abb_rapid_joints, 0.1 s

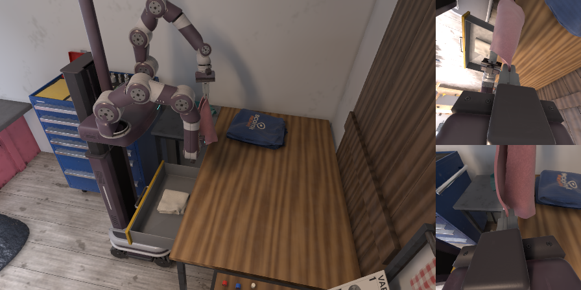R joints -11 57 35 89 -85 -72 -10, 348 84 972, -11 94 -31, 98 15 13, 3. L joints 8 -2 24 117 27 39 75, 373 172 1165, 12 -27 -96, 97 25 5, 3. Torso joints 847. Base. Camera 641 -1040 1865, -12 76 -64, 98 19 3
T_ROB_R: MoveAbsJ [-11.2,57.3,35.4,89.1,-84.7,-72.2,-9.6], vmax, fine, tool0;
T_ROB_R: g_MoveTo 3.0;
T_ROB_L: MoveAbsJ [8.3,-2.2,24.3,117.4,26.6,38.7,74.9], vmax, fine, tool0;
T_ROB_L: g_MoveTo 2.9;
Set_torso [846.6];
Set_base [0.0,0.0,0.0];

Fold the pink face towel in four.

T_ROB_R: MoveAbsJ [-9.7,54.7,36.3,91.3,-83.8,-70.1,-11.8], vmax, fine, tool0;
T_ROB_R: g_MoveTo 0.0;
T_ROB_L: MoveAbsJ [9.4,-1.4,24.4,117.4,30.0,38.9,79.5], vmax, fine, tool0;
T_ROB_L: g_MoveTo 0.0;
Set_base [-0.1,0.0,0.0];
